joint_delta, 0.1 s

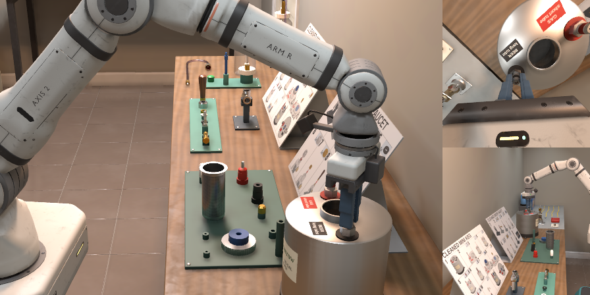R joints 0 34 81 0 64 26, 668 -4 1024, 1 0 -100, 44 90 0, 14. Torso joints 489. Camera 546 -947 1556, -8 91 -40, 100 10 1

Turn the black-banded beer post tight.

R501501499503501773494
